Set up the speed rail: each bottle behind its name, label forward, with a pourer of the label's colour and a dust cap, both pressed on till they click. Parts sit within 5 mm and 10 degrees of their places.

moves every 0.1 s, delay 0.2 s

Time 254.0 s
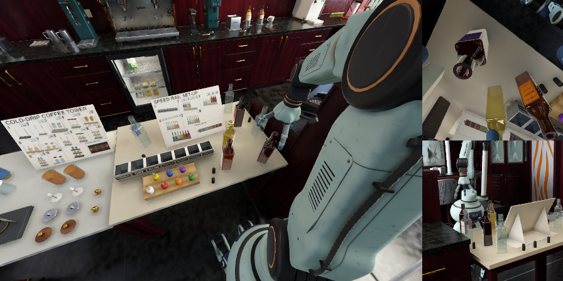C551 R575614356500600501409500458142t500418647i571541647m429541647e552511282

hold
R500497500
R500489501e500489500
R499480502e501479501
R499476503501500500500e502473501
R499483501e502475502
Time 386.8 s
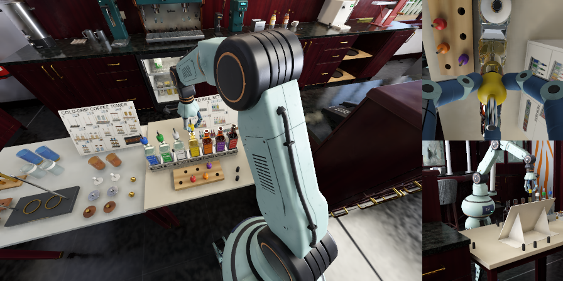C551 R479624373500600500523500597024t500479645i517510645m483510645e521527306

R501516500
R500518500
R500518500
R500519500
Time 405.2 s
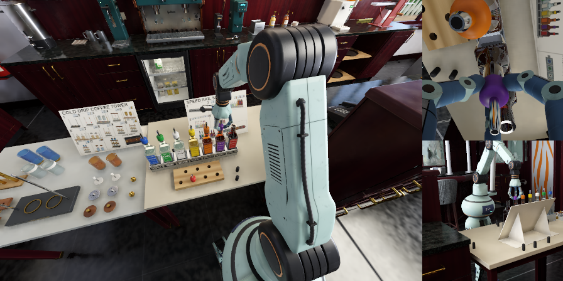C551 R515634384499600501547499588023t500482644i517511644m482511644e534526312

R500501501m536479471
R500497500
R500497500
hold
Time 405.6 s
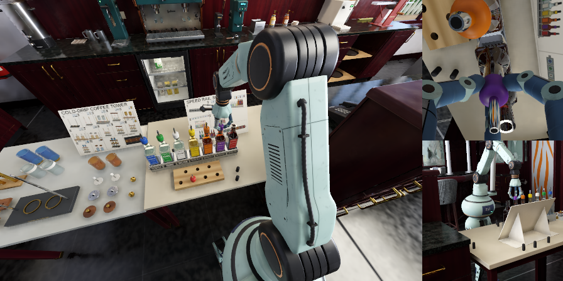C551 R516633383500600500547500588023t500482644i517511644m482510644e534526311

hold
R500498500t500523487i470482479m530483480
R500499500t500508497i489493495m511494495
Rt500499500i501500500m499500500
R500499500t500498500i502501500m499501500
R500494500
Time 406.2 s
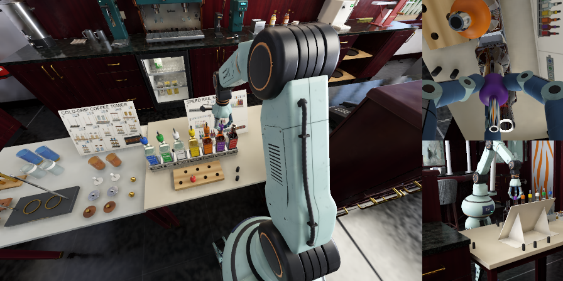C551 R516633383500600500547500588025t500481645i517511645m481511645e534526311

R500488500
R500482500
R500479500t500496500i503502500m497502500
R500477499t500494501i505502501m496502501
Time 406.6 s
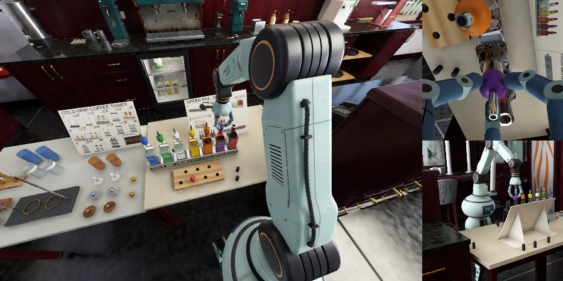C551 R516630383500600500547500588028t500479645i519512645m480512645e535525309

R498477495t500493501i505502501m495503501
R491478484t500495501i504502501
R484481473i503501501
R478491465t500498501m498501501
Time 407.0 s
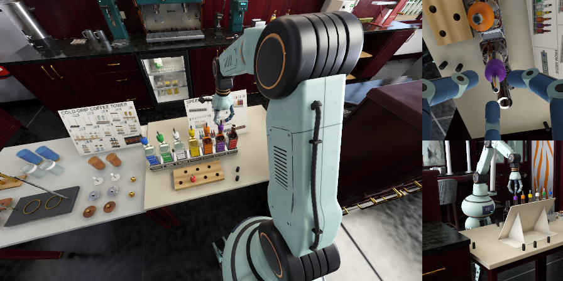C551 R515619381500600500547500588038t500473645i523514646m476514646e536522305

R474504461
R471520460
R470532462
R470540464
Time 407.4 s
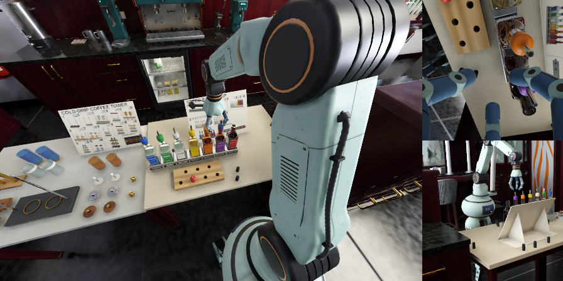C551 R505618366500600501547499588043t500470646i525515647m474515647e535516295

R472543466
R474544468
R474545469
R475548471
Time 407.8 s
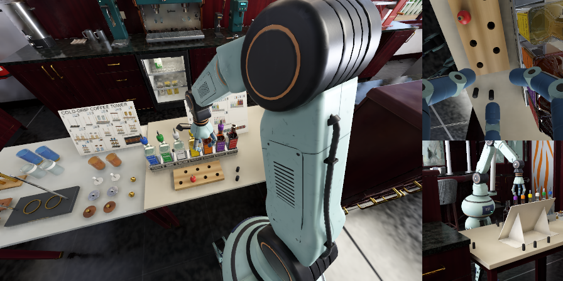C551 R493635350500600500547500588043t500470647i525515647m474515647e529517293

R477549473
R481548477
R485544483
R491534489
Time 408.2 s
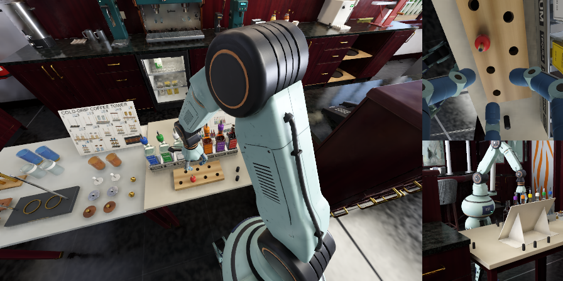C551 R482656338500600500547500588043t500470647i526515647m474515647e518523298

R496521495
R499510499
hold
hold
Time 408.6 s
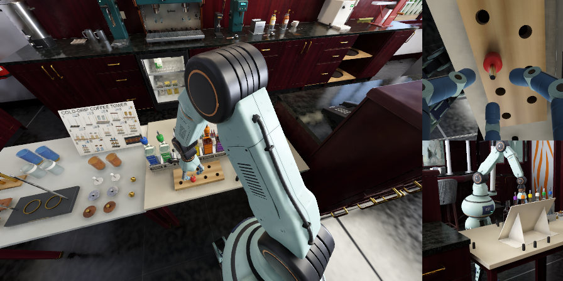C551 R479669334500600500547500588043t500470647i526515647m474515647e509531303

hold
R500506500
R500513500
R499520500
R499525500t500506500i495497500m505497500
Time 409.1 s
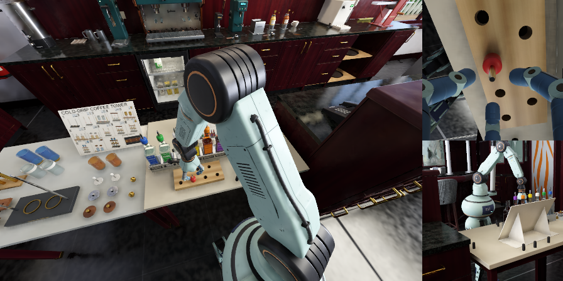C551 R478671334500600500547500588043t500470647i526515647m474515647e508532304

R500527499t500510500m509495500
R500525500t500505500m505497500
R500519500t500505500i495497500m505497500
R500512500t500501499i498499499m502499499
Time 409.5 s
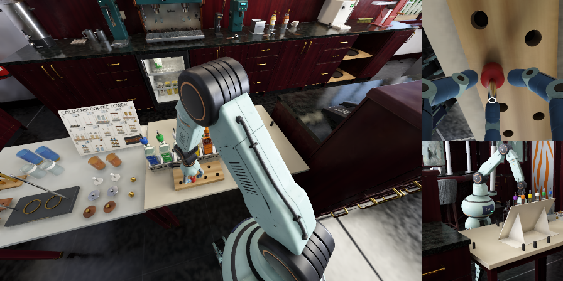C551 R478681334500600500547500588035t500475647i523513647m477513647e504539309

Rt500509497i489494495m512493495
Rt500515493i482489490m519489489
Rt500519491i478487487m523487486
Rm522487486
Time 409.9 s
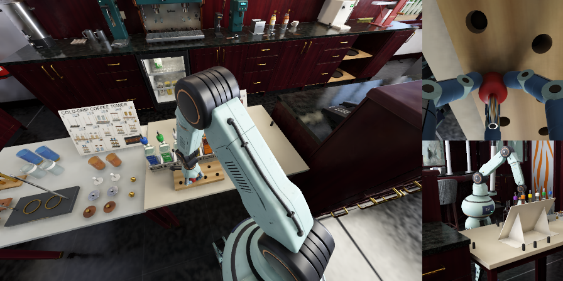C551 R478686334500600500547500588027t500479646i519511646m481511646e502543312

Ri478488487m522486486
R500494500t500518491m523486486
R500488500t500519490i477487486
R500483500m524486485
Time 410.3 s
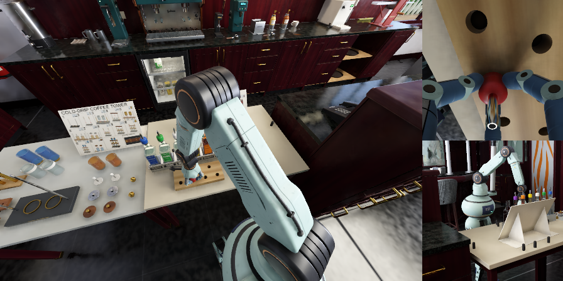C551 R478686334500600500547500588024t500480646i518510646m483510646e502543312

R501479500t500520490i476486485m524485485
R506469505500501499500
R512460510
R520454516500502500500
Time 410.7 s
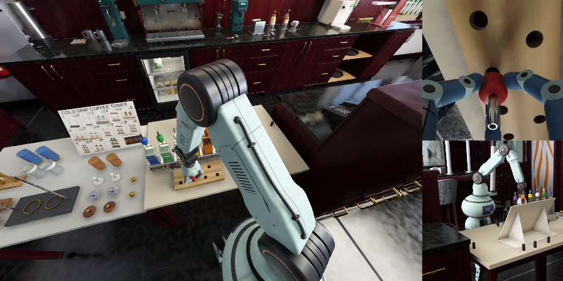C551 R478679334499600500547500588024t500481646i518510646m483511646e505538308

R527452521
R531453524499502500500
R533455526499502499500
R534455527500502499500
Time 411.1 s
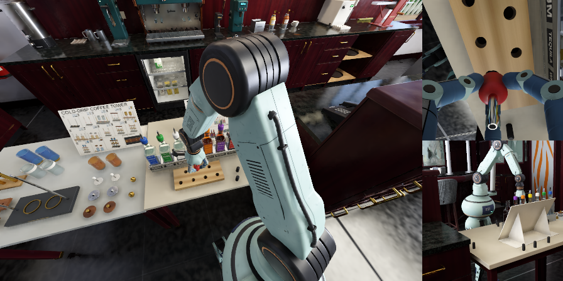C551 R487660341500600501549500587024t500481646i518510646m483510646e517526302

R534456526500502499500
R534455526500503500500
R534455526500503500500
R535459529500502499500
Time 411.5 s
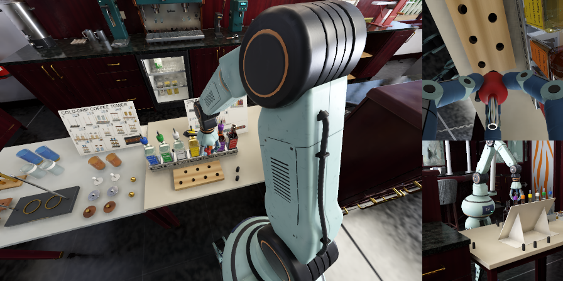C551 R501640352500600500552500585024t500481646i518510646m483510646e530518296

R537465534500502499500
R539477540500503499500
R538489544500503499500
R536499545500502499500
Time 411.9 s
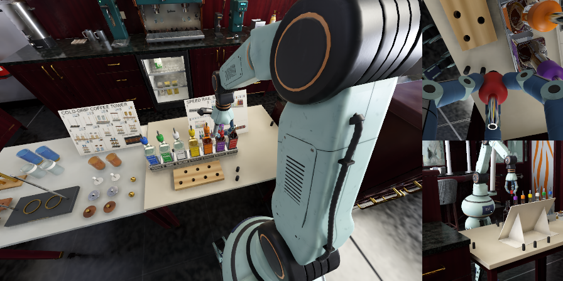C551 R517622365499600500555500583024t500481646i518510646m483510646e538515294

R531507541500502499500
R520511529
R510511516501501500500
R504506506
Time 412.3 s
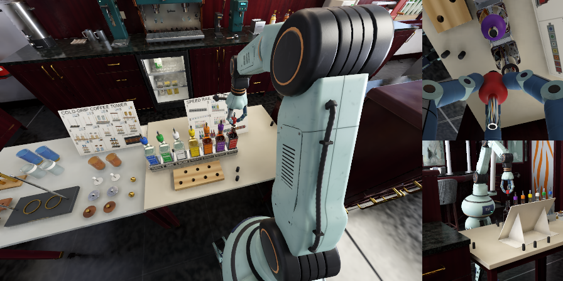C551 R532620383500600499558501581024t500481646i518510646m483510646e542521306

R501502501
hold
hold
R499502500t500521489i475486484m525484483
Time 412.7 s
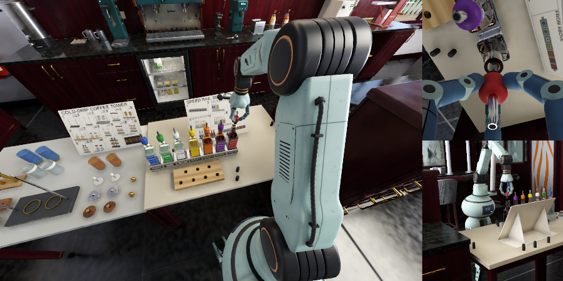C551 R535623388500600500559500581024t500481646i518510646m483510646e542524310

R498504501
R497507501m525483483
R498509500i474486484
R499513500
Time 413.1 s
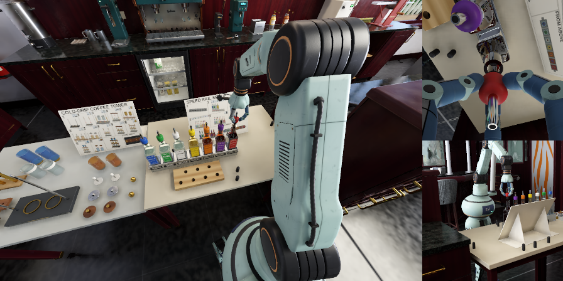C551 R535624388500600500559500581024t500481646i518510645m483510646e542524310

R500516500
R500518500
R500518500
R500519500
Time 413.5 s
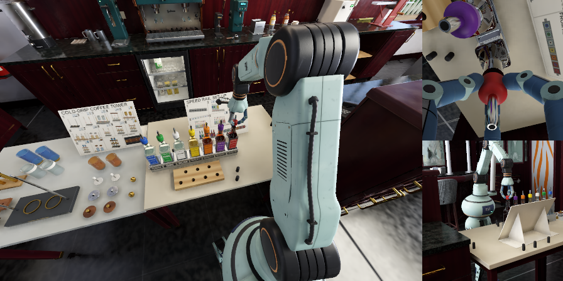C551 R534631388500600500559500581024t500481646i517511645m482510646e542526312

R500520499i475485484m527485483
R500521500t500522489i474484483m528484482
R500518500t500524487i472483480m530483479
R500512500t500527484i467480475m535480474
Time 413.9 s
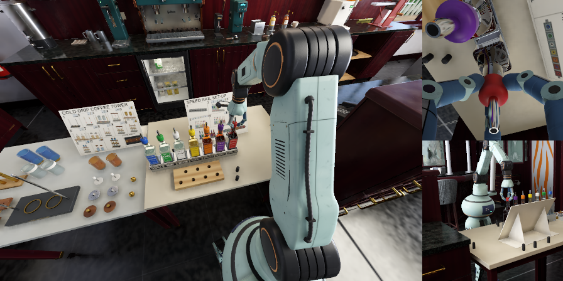C551 R534634389500600501559499581023t500481645i517511645m482510645e541527315

R500506500t500529482i466479473m536479472
R500501500t500530481i465479471m537478470
R500498500
R500497500
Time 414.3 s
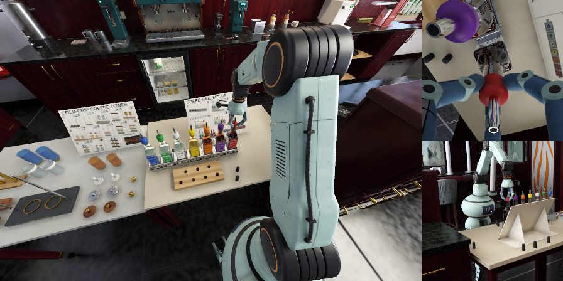C551 R534633388500600500559500581023t500482645i517511644m483510645e541527314

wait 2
R501498500t500516492i480488488m521488488
R501499500t500501500i499500500m501500500
R500500500t500498500i502501500m498501500
R500499500t500498500
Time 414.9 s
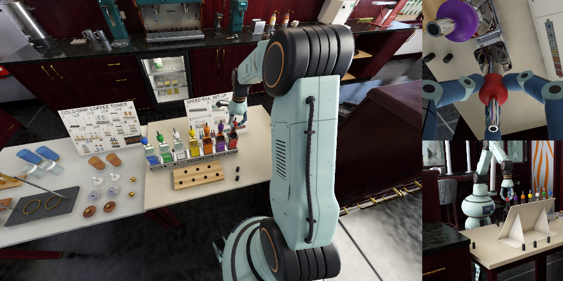C551 R534633388500600500559500581024t500481645i517511645m482511645e542527313

R500495500t500499499
R500488500
R500482500
R500479500
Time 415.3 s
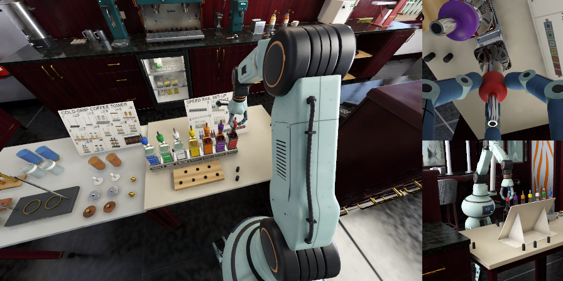C551 R534632388500600500559500581029t500478645i519512645m480512645e542527313

R500478498t500498501i501500501m499501501
R501477495t500496501i502501501m498501501
R502477486500499500500i503501501m497501501
R503480475t500497501
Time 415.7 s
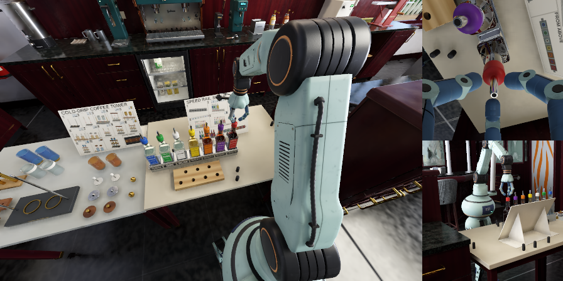C551 R534622387500600500559500581030t500478645i520512645m480512646e542524309

R505491466500498500500i502501501
R506506463
R508524462
R508539463499499500500
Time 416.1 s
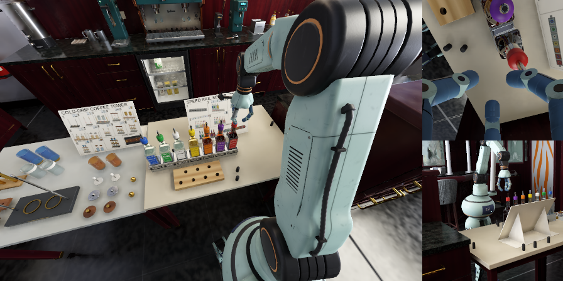C551 R536616376500600501557500582036t500474646i522513646m478513646e543517299

R508549468
R507554474
R507557481
R506557485
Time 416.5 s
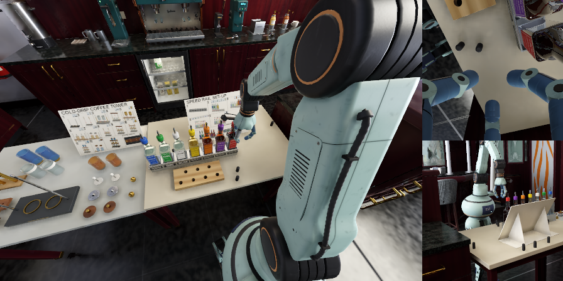C551 R540634361500600500556500583036t500474646i523513647m477513646e544515295

R505559487
R505558488
R504554490
R503548493
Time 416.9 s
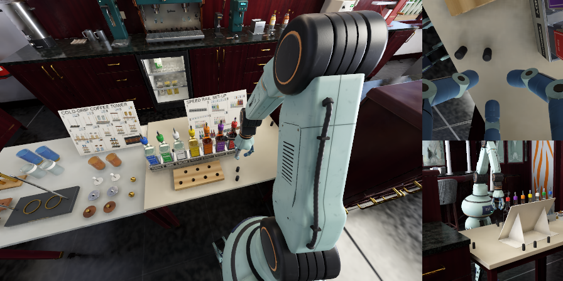C551 R542660355500600500556501583036t500474646i523513647m477513646e544522307

R502535496
R501522498
R500510499
R500503500
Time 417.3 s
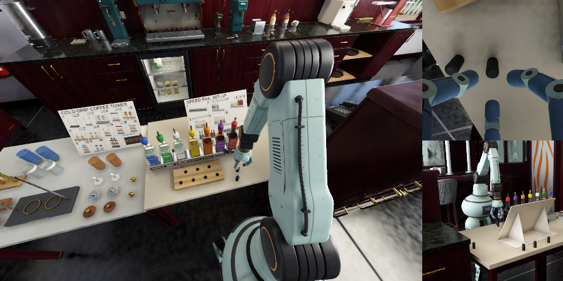C551 R543678352500600499556501583036t500474646i523513647m477513646e543534321

hold
R500500500
R500501500
R500506500
R500512500t500505500i495497500m505498500
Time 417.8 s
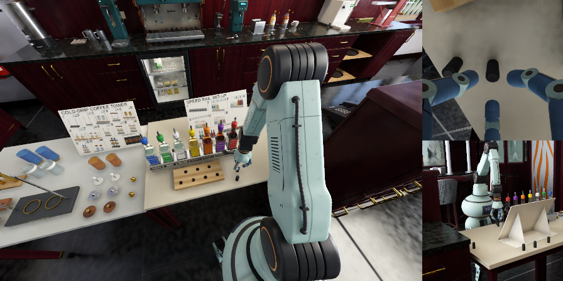C551 R543680352500600500556500583036t500474646i523513647m477513646e543536323

R499518500t500511500i490494500m510495500
R500521500t500511500i490494500m510495500
R500516500t500501500i498498499m501499500
R500510500t500505498i492495496m507496497
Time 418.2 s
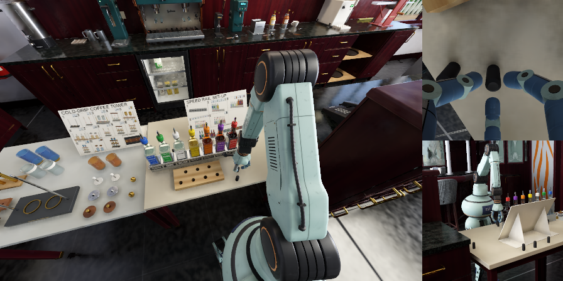C551 R543686352500600500556500583023t500481646i517510647m483510647e543539326

R500505500t500509495i488493493m512493493
Rt500514494i484491491m517490491
Ri486492492
hold
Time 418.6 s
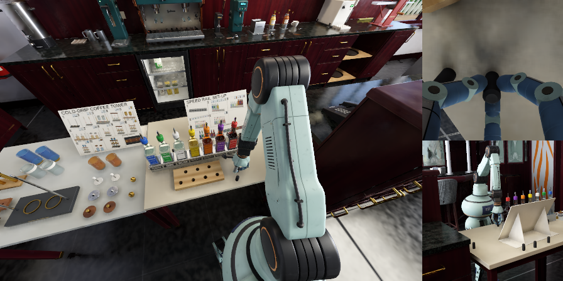C551 R543690352500600500556500583013t500485645i512506645m487508645e542544330

R500499500t500510495
R500494500i486493493
R498486500i486494493
R491474500
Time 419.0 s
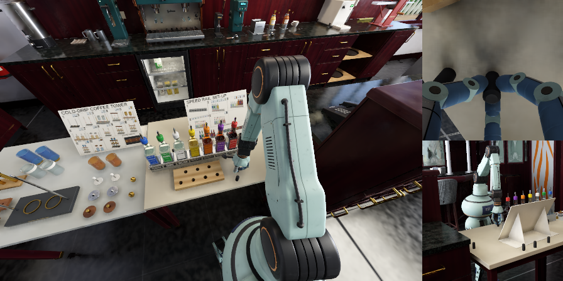C551 R543690352500600500556500583012t500485645i512506645m487507646e542543330

R482464500
R471458500
R462456500
R455457500
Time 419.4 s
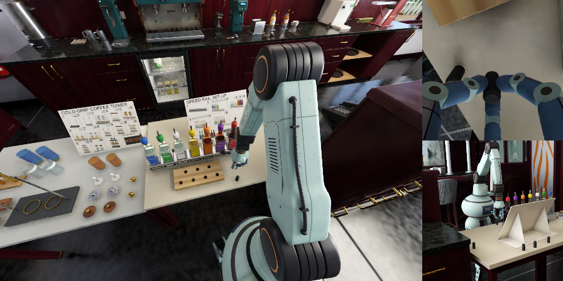C551 R538677352500600500556500583012t500485645i512506645m487507646e540535322

R451460501
R449464501500499500500
R449466501
R448465502
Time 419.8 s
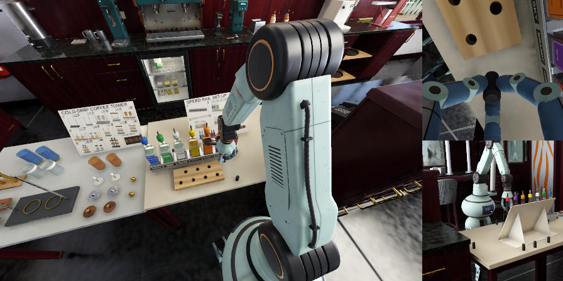C551 R518659352500600500556500583012t500485645i512506645m487507646e533524308

R449465501
R449464500
R449464498
R450464498
